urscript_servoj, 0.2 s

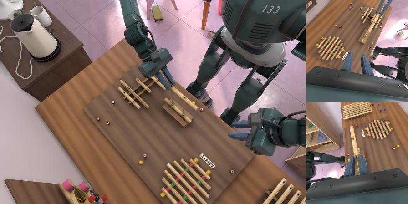R joints 111 46 -114 110 -47 42 -48, 434 -54 1058, 0 70 -72, 100 -1 0, 13. L joints 91 70 -75 113 -66 74 -28, 431 214 1115, 17 -55 -82, -95 -30 0, 25. Torso joints 421. Base. Camera 679 217 1721, -21 -36 -91, -72 68 -10
servoj([1.9361, 0.8077, -1.9920, 1.9131, -0.8211, 0.7328, -0.8328]) # right
rq_move(224) # right
servoj([1.5932, 1.2255, -1.3004, 1.9747, -1.1564, 1.2912, -0.4965]) # left
rq_move(197) # left
set_torso([0.421])
set_base([0.000, 0.000, 0.0000])

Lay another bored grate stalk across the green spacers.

servoj([1.9160, 0.8023, -1.9962, 1.9069, -0.8306, 0.7168, -0.8418]) # right
rq_move(255) # right
set_base([0.000, 0.000, -0.0001])
